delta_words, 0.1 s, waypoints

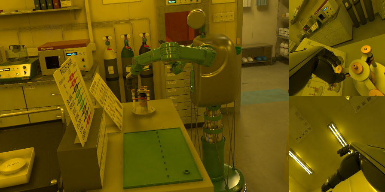R 72 354 2187, -93 -36 10, 36 -93 -4, 96, tips 15 -12 123, 21 106 124, 4 106 125. L -114 533 1773, 1 100 0, 66 -1 -75, 31, tips 16 -24 124, 23 -70 126, 7 -70 125. Base. Camera 702, -2 31 95, 100 8 0

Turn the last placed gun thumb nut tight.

R right 1 tipaway 0t500500500i500500500m500500500 L up 1 cw 1 close 3t500498500i500503500m500501500 B500500500
